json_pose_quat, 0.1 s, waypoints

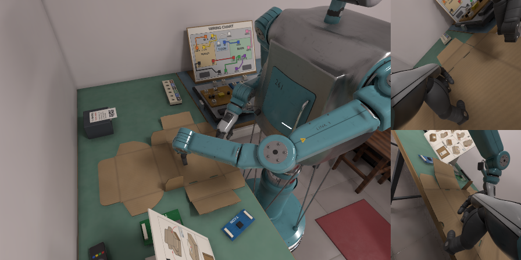R 279 -116 34, 9 4 -99, 90 42 10, 31, tips 15 15 107, 16 79 108, 6 44 74. L 463 -123 16, 0 0 -100, 6 100 0, 31, tips 16 -15 107, 16 -79 108, 6 -44 74. Base. Camera 662 467 728, -29 -68 -67, -92 39 1
{"right": {"position": [0.279, -0.116, 0.034], "rotation": [0.028, 0.538, 0.842, 0.044], "gripper": 0.031, "thumb": [0.015, 0.015, 0.107], "index": [0.016, 0.079, 0.108], "middle": [0.006, 0.044, 0.074]}, "left": {"position": [0.463, -0.123, 0.016], "rotation": [0.002, 0.032, 0.999, -0.002], "gripper": 0.031, "thumb": [0.016, -0.015, 0.107], "index": [0.016, -0.079, 0.108], "middle": [0.006, -0.044, 0.074]}, "base": [0.000, 0.000, 0.000]}

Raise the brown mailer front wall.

{"right": {"position": [0.279, -0.115, 0.034], "rotation": [0.028, 0.534, 0.844, 0.044], "gripper": 0.030, "thumb": [0.016, 0.015, 0.107], "index": [0.016, 0.078, 0.107], "middle": [0.006, 0.044, 0.075]}, "left": {"position": [0.462, -0.125, 0.017], "rotation": [-0.002, 0.045, 0.999, -0.002], "index": [0.016, -0.079, 0.107], "middle": [0.006, -0.044, 0.075]}}
